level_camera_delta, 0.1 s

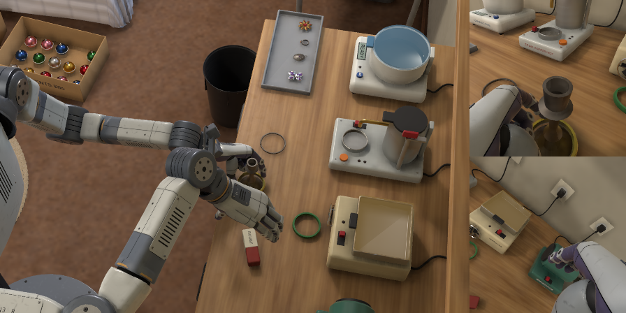R 32 1272 670, 0 100 0, 99 0 -17, 96, tips 15 -12 123, 21 106 124, 4 106 125, -13 107 122, -28 104 102. L 49 1561 934, 39 80 -46, -77 0 -64, 43, tips 14 -6 125, 15 -85 126, 6 -45 63, -11 -43 56, -22 -42 51. Base. Camera 1587, 0 84 54, 100 0 0

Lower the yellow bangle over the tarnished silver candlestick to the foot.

R500500500 L500508500500500500485t500496500i500504500m500500500r500500500l500500500
